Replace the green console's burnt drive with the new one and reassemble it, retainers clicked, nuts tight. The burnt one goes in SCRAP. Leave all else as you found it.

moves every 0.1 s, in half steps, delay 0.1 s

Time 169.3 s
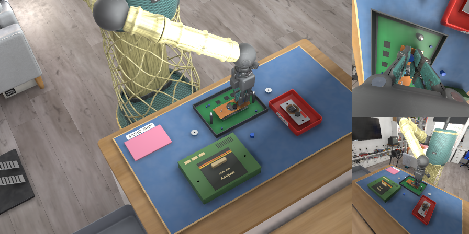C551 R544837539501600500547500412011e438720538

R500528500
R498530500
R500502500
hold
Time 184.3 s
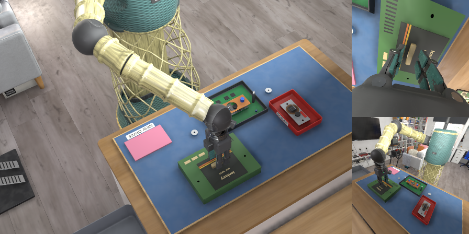C551 R516832468500600500548500413036e419736528

R498510500500502500500
R498512502
R500512502
R502510500
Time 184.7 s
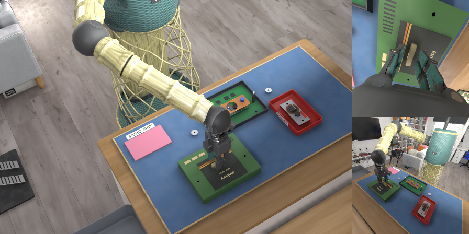C551 R515834468500600500548500412036e419736528

R502510500
R500510502
R500510502
R500506500
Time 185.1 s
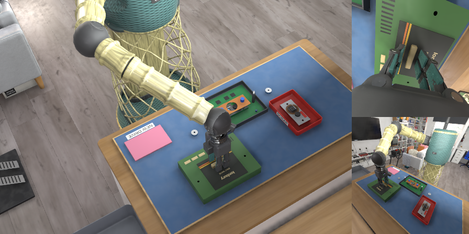C551 R515837468500600500548500412036e419738528

hold
hold
R500498502500500500472
hold
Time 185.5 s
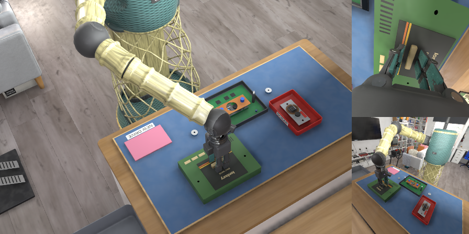C551 R515837468500600500548500412035e419738528

hold
hold
hold
R502488500
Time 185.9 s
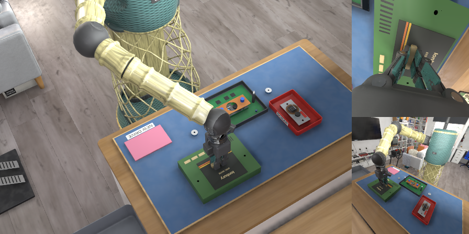C551 R515837468500600500548500412014e419738528

R502470500
R502440502e491472507
R501416506e487464509
R504410521e486452513
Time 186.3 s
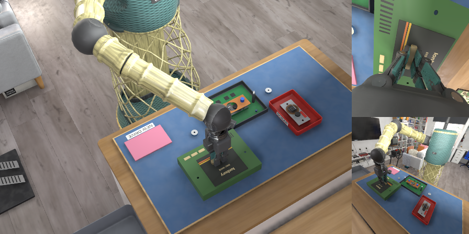C551 R516826468500600500548500412014e418732529

R509424541e486452513
R517444566e486452515
R521462585e488456515
R523478597e492460515
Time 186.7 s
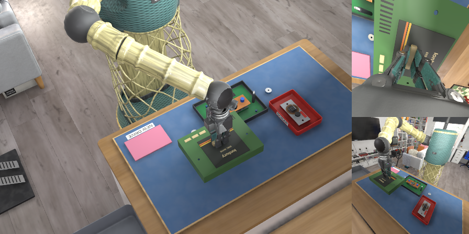C551 R519813481500600500548500412014e415722532

R525490601e498466514
R524498603e503470512
R524500603e507472513
R524498603e513472514
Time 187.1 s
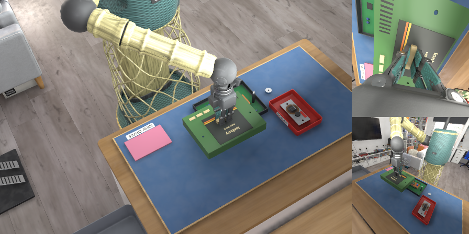C551 R524812503500600500548500412014e415714535

R524500603e517474514
R527500602500502500500e520474516
R525502599e524476517
R522508589e525482513
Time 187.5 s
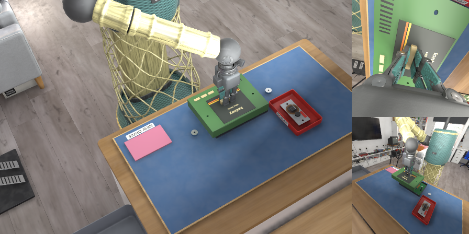C551 R529813525500600499547499412014e419708539

R518514574e525490509
R511530546
R504546519
R500548504
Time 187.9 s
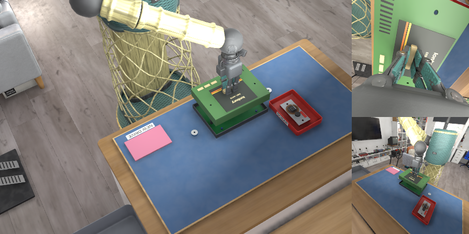C551 R531819536500600500547500412014e423708540

R500536500
R500522502
R500512502
R500506500
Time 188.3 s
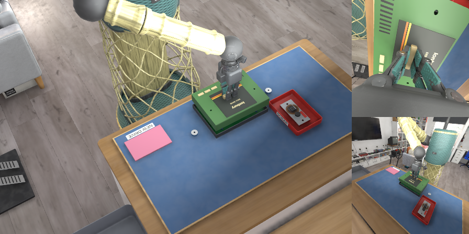C551 R531825536500600500547500412014e425710539

R500504500e500510496
hold
hold
hold
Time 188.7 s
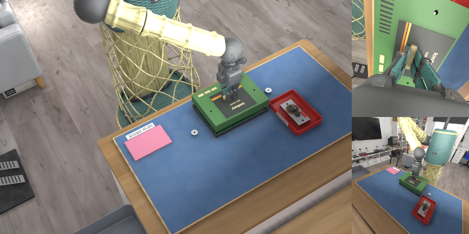C551 R531826536500600500547500412014e425712539

hold
R500498500
R500500500
R500502500500498500500
R500504500
R500508500
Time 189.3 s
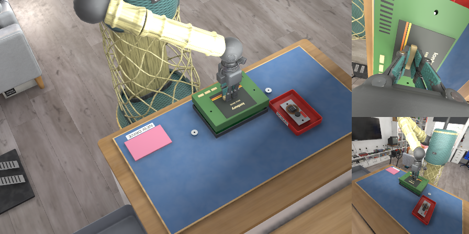C551 R531826536500600500548500412014e425712538

R500510500
R500510500
R500508502
R500510502
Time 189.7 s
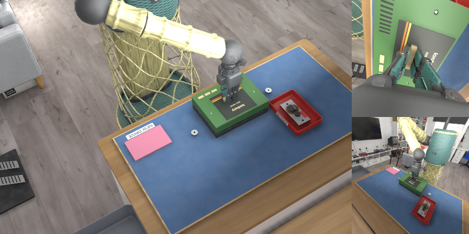C551 R531829536500600500548500412014e426713538

R500510502
R500508500
R500504500
R500504500500500502500
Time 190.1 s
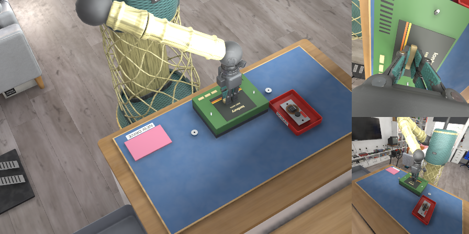C551 R531830536500600500548500412014e426714538

hold
hold
R500500500500500500500
hold
hold
hold
R500498500
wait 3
R502500502500500500524
hold
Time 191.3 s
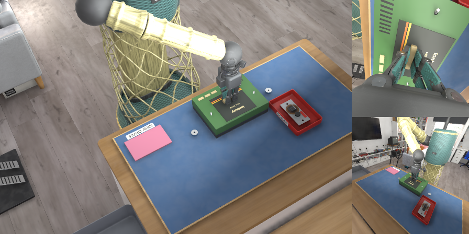C551 R531830536500600500548500412014e426714538

hold
R500500500
R500498500
R500488500500492500500
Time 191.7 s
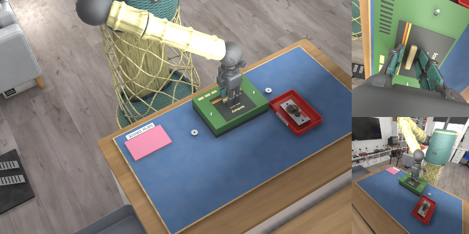C551 R531830536500600500548500412038e426713538

R498474502500480502500
R487466492500470502500
R472466481500464500500
R448476462500454500500e430512482
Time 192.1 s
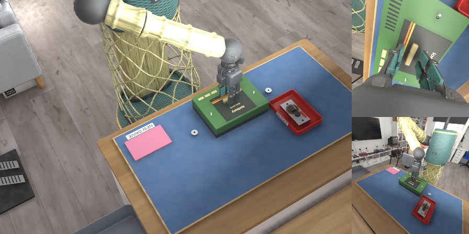C551 R530825535500600500562500421038e421712538

R427486447500442500500e412526476
R418494438502436500500
R416500438502434500500
R418510442500434500500e413534484
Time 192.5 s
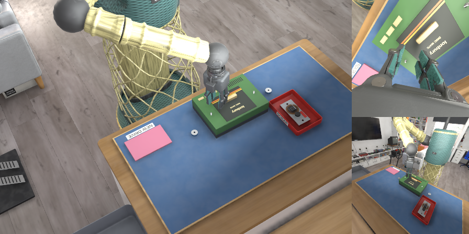C551 R514822523500600500589500455038e402717533

R422524443500434500500e419538487
R433544450500444500500e441542487
R450560462500458500500e461544488
R472564481500476500500e483538488
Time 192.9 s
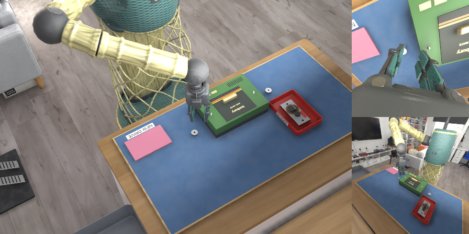C551 R498829511500600501600500498038e388727530

R489558493e501530490
R496542498e507520493
R500526500e506512497
R502512502e504506498
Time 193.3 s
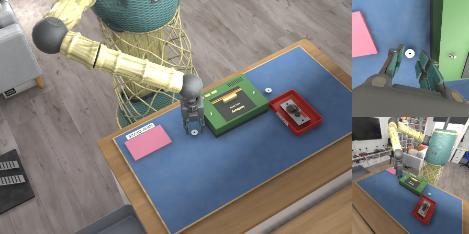C551 R495840509500600501600500505038e388732528

R502506502
hold
hold
hold
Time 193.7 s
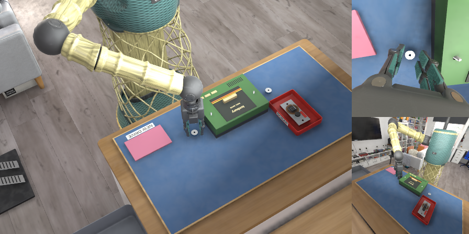C551 R495842509500600501600500504038e388732528

R500502500
R500506500
R498510500
R498510500
R500510500
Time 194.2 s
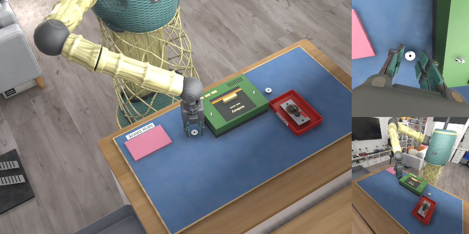C551 R495844509500600501600500504038e389733528

R500510500
R500512500
R500510502
R500506502
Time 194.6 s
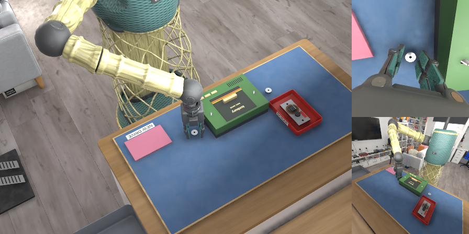C551 R495846509500600500600500504038e389734528

hold
hold
hold
R502500500500500500477
hold
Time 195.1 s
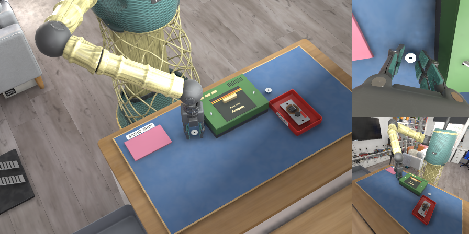C551 R495846509500600500600500504033e390734528

hold
hold
R500488502500494500500
R500468502500484500493
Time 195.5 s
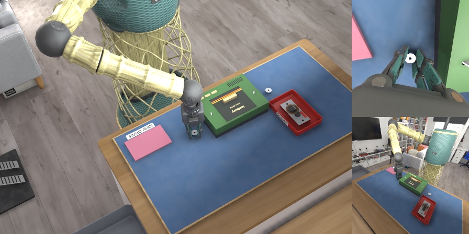C551 R495846509500600501600500506021e389733528

R502440500500462500500e483484506
R504412502500432500500e477482507
R509396507500412500500e479476510
R519394514500406500500e491472511
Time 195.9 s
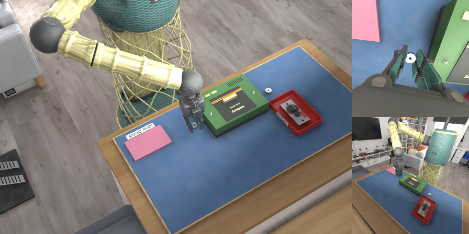C551 R496829510500600500587500549021e385729529

R534412524500408500500e511476507
R552444536500414502500e534488500
R560474541500438502500
R556496539500470500500
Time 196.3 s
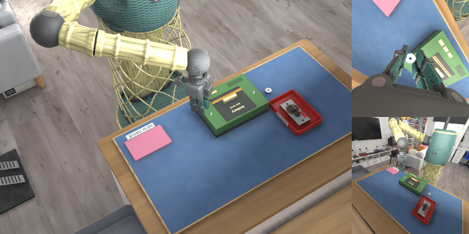C551 R506815516499600500544501590021e391725530

R543506531
R524512519500498500500
R511514509
R506512503
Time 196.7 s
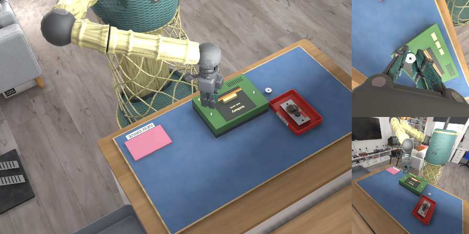C551 R512817521499600500540501592021e397725530

R502508502
R500504502500500498500
hold
hold
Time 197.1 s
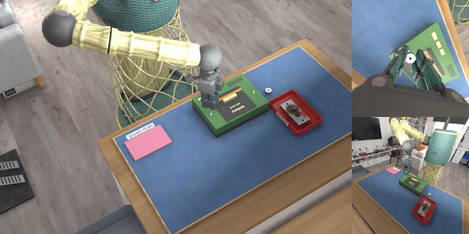C551 R512818521500600500540500592021e397726530

R502518496e505516494
R503534492
R503542492
R500536496
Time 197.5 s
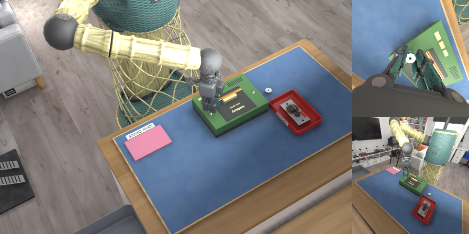C551 R512824520500600500540500592021e398729529

R500526502
R500516502
R500512502
R502510500
